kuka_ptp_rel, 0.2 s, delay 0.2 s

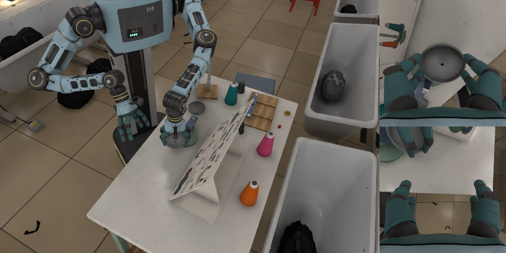R joints 1 51 -29 138 20 -79 103, 422 -199 131, 57 6 -82, 55 -77 32, 112, tips 19 -66 131, 19 66 131, -19 66 131, -19 -66 131. L joints 74 -6 -95 52 79 -78 121, 504 -62 76, 0 0 -100, -47 -88 0, 74, tips 19 44 131, 19 -46 131, -19 -47 131, -19 45 131. Torso joints 676. Base. Camera 1119 -397 942, -56 37 -74, 52 85 3

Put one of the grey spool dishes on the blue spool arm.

L: PTP_REL {A1 -0.67, A2 -0.39, A3 -0.17, A4 -1.06, A5 -0.30, A6 0.58, A7 -0.52}
L: GRIP(59.1)
